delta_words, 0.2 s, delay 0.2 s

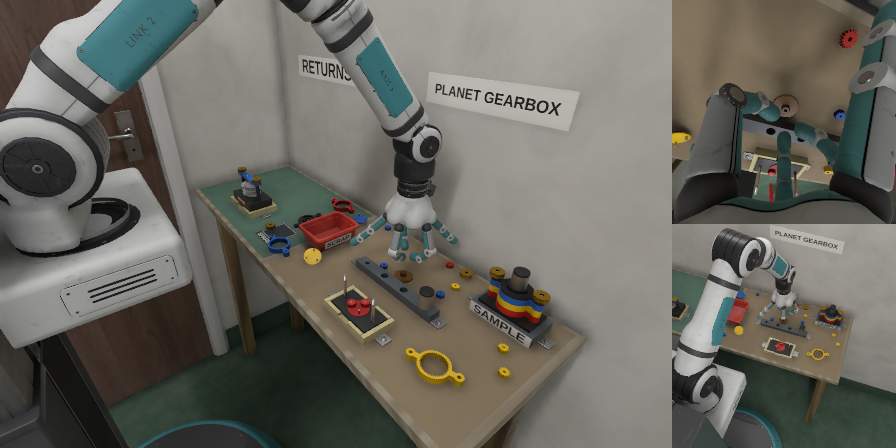R 142 458 650, -1 100 -1, 1 -1 -100, 26, tips 0 -21 133, 112 -36 130, 12 17 133, -12 17 133, -111 -36 131. Base. Camera 511, -1 50 86, 100 2 0

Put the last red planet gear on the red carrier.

R left 2 down 3 near 8 tipnear 2 tipleft 7 open 1t500500500i502500498m501500500r500500500l498499498 B500500500
